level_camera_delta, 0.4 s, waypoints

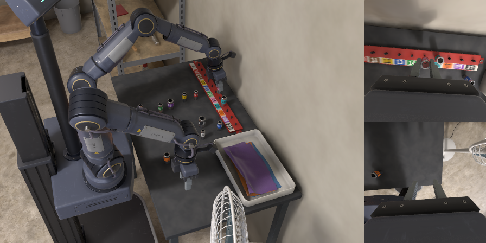R 9 1056 783, 0 100 0, 32 0 -95, 40. L 168 1137 1374, 21 98 7, 33 0 -94, 21. Base. Camera 1225, 0 70 71, 100 0 0

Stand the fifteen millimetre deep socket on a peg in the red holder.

R500500500 L502517502500500499490 B500500500
